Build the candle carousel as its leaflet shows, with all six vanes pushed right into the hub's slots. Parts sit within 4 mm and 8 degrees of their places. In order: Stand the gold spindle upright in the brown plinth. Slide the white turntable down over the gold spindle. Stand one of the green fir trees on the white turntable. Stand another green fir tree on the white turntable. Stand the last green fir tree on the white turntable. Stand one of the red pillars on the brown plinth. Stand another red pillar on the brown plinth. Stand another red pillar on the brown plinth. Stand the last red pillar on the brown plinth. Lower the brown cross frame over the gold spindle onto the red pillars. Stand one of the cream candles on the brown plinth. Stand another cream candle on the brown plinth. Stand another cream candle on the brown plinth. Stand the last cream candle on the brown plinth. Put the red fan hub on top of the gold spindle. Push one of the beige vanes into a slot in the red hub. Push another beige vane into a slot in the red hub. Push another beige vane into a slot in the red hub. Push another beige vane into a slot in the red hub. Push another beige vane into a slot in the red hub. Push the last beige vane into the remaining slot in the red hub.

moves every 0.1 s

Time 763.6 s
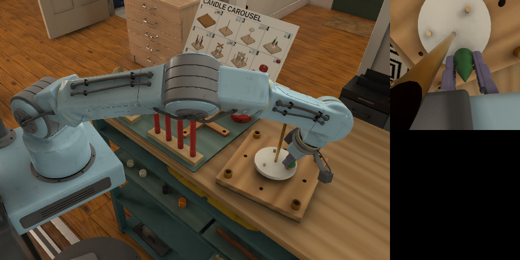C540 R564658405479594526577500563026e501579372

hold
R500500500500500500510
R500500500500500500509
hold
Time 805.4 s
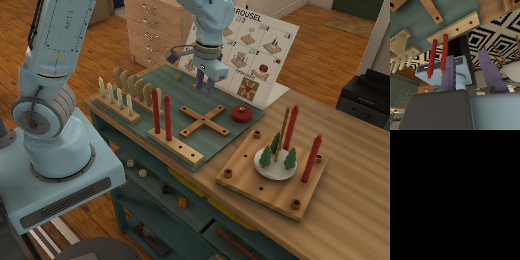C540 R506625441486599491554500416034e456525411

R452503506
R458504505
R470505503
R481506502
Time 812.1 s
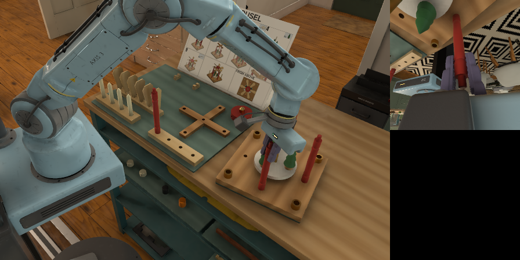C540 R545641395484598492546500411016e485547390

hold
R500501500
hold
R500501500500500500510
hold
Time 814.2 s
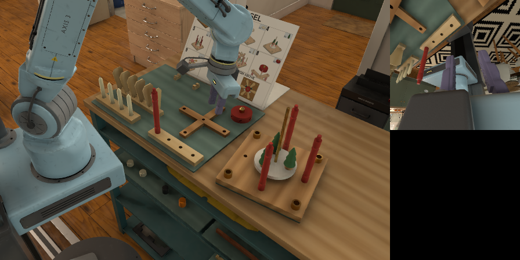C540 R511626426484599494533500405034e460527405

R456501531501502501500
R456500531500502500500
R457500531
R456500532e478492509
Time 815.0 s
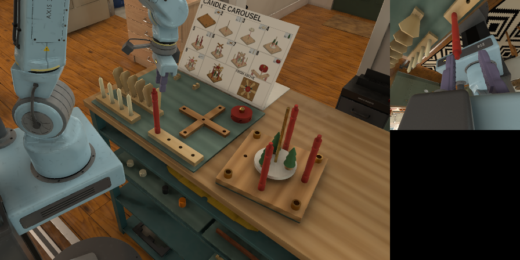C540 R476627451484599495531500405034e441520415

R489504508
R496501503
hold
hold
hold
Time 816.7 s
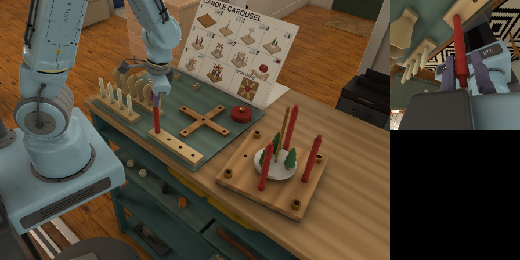C540 R472642451484599495530500405024e452524418

hold
hold
hold
R500497500
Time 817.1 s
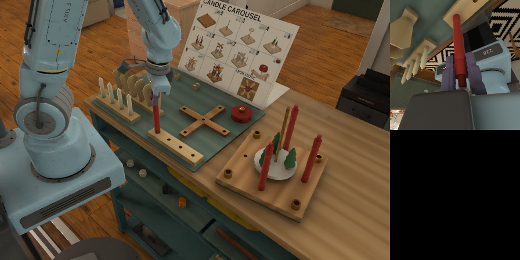C540 R472642451484599495530500405016e452524418

R500492500
R500486500
R500483500
R500484500
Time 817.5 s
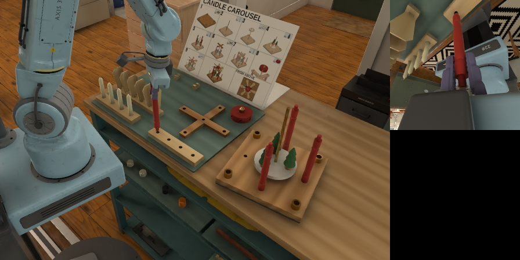C540 R472636451484599495530500405016e446522417

R500489500
R500494500
R500497500
hold
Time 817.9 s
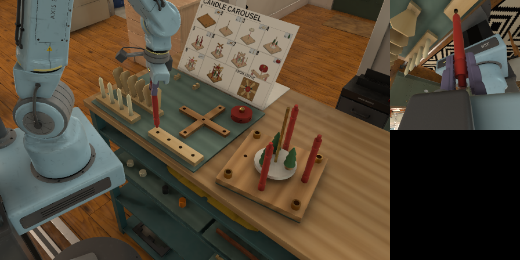C540 R472633451484599495530500405016e443520416

hold
R509500496
R518500492
R530499489500501500500
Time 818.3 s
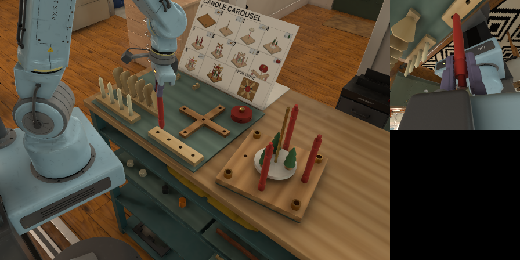C540 R478633448484599495530500405016e445521415

R538498486500502500500
R544499483500503500500e525509489
R547500482500504500500
R548500482500503500500
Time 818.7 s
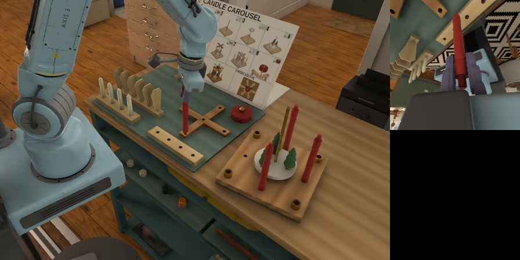C540 R495632442483598496526501403016e455525411

R547500483500502500500
R547500482
R547501482500501499500
R547502483
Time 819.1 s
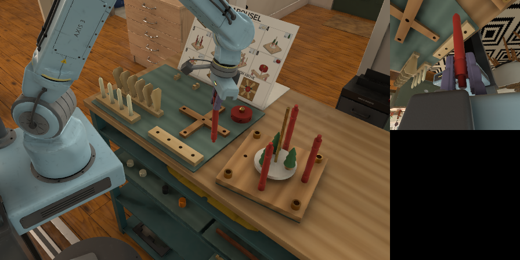C540 R518633433483599497523501403016e467531408

R546504483500501500500
R544506484
R538507486500501500500
R527507491
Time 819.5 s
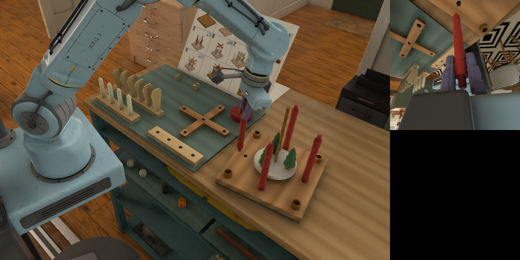C540 R534635427483598497523501403016e479539405

R517507494
R507504498
hold
hold
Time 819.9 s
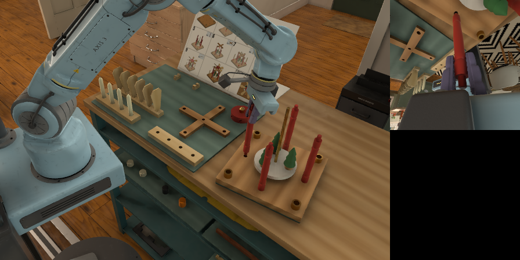C540 R539636425483598497522501402016e483542405

R500500500
hold
R500501500
R500503500
R500504500
R500505500
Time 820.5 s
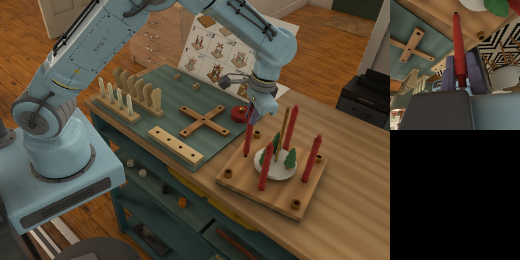C540 R539638425483598497522501402016e483543405

R500506500
R500507500e503503497
R500508500e504504497
R500508500e504503499
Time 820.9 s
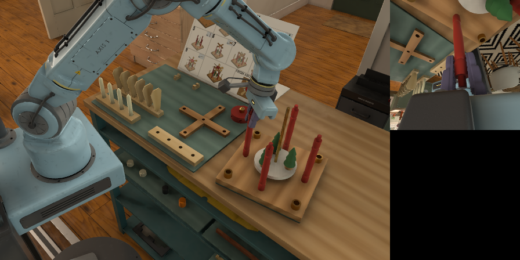C540 R539641425483598497522501403016e484544404

R500506500e502502500
Re500501500
hold
hold
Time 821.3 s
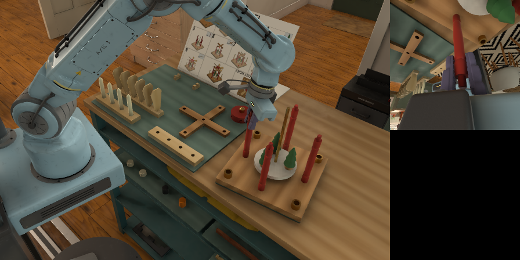C540 R539642425483599497522501402016e485545404

R500502500500500500510
hold
R500501500
hold
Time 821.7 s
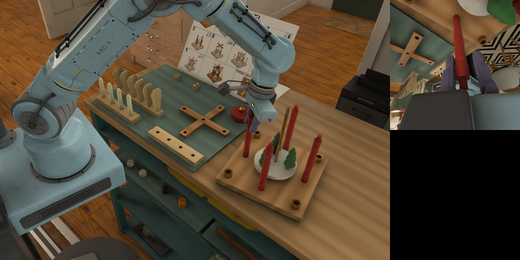C540 R539642425483598497522501402026e485545404

R500497500
R502489502
R503479503500500500518
R504470504
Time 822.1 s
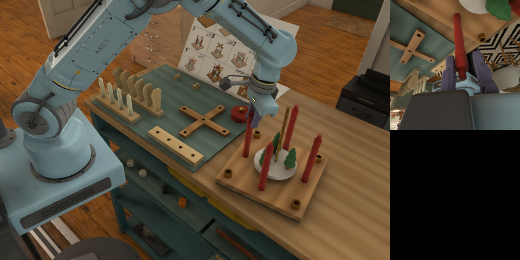C540 R539639426483599497522501403026e483543404

R505466505500499500500
R502475513500497499500
R499487522501495499500
R494499535501491498500
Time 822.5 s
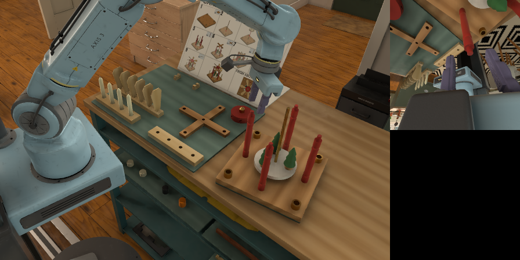C540 R540626432484599497526501403044e480540407

R489509542502488497500
R484520542502486496500e501501513
R481528536502485496500e504503511
R479535530502485496500
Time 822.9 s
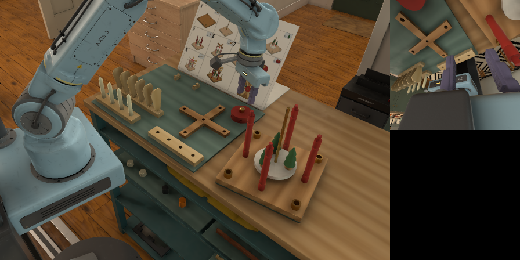C540 R534634449490599497546501411044e481541413

R478537526502487496500
R476538525502487497500
R476536526502488497500
R477534529502489497500
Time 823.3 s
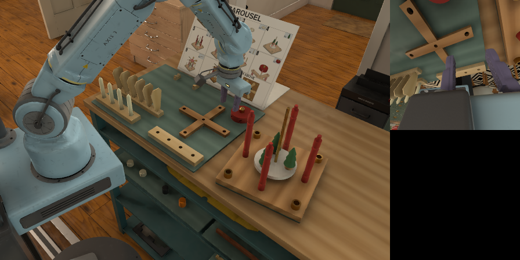C540 R524651461496600498563501422044e484544420

R478531531502490497500
R480530532502491498500
R483526529501493498500
R489520519501496499500
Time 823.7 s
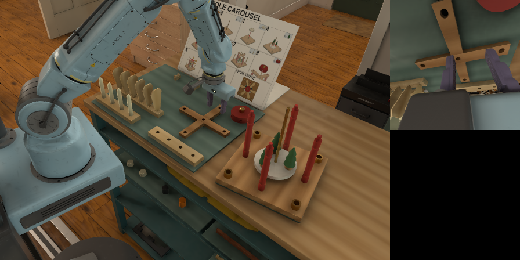C540 R516664474499600500572500431044e486550432

R494514512501498499500
hold
R500501501
hold
